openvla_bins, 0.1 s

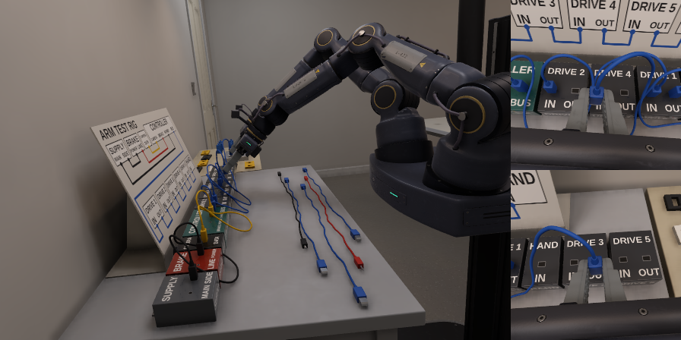R -91 -83 1326, -65 74 18, -4 -27 96, 15. L -86 -9 1030, -64 75 17, 1 -22 98, 15. Base. Camera 371, -10 -96 -25

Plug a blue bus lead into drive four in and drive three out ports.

123 136 130 127 130 131 0 123 136 131 131 126 129 0 128 128 128
